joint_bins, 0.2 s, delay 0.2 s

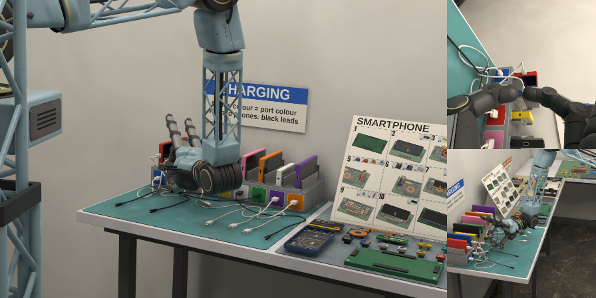R joints 46 72 7 100 -83 -76 18, 737 -217 105, 79 60 -9, 19 -10 98, 6, tips 0 -17 157, 30 122 159, 0 12 158, -30 120 161. Torso joints 644. Camera -938 -542 495, 97 10 -20, 12 -99 5

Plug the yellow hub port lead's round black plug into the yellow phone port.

121 109 126 151 144 155 165 15 128 128 128 128 128 128 128 128 128 128 128 128 128
